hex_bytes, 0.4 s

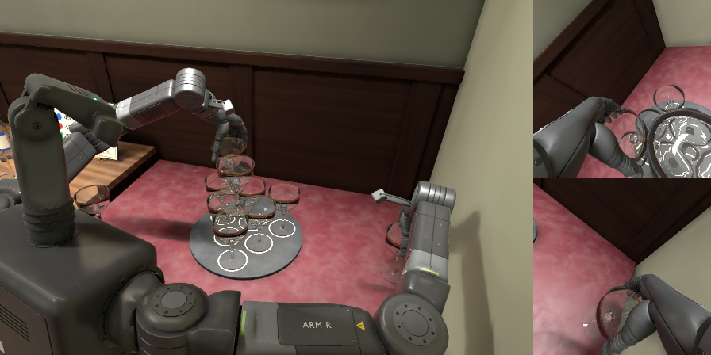R 358 609 669, 0 100 1, 32 -1 95, 94, tips 15 -11 123, 21 100 125, 4 97 125, -12 95 122, -27 97 106. L -97 454 852, 0 100 0, -62 0 -78, 94, tips 16 13 123, 21 -96 125, 4 -97 125, -13 -92 121, -28 -89 109. Base. Camera 742, 0 54 84, 100 -1 0

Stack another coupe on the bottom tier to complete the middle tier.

80080080680080080036C80A87881C8027B180A7FF7EB7FD8007E08037FF7E980A8017FB8048008008000008038557D88037A77FD7FE7AE7FF7FE7AE8007FF7B97E4800800800
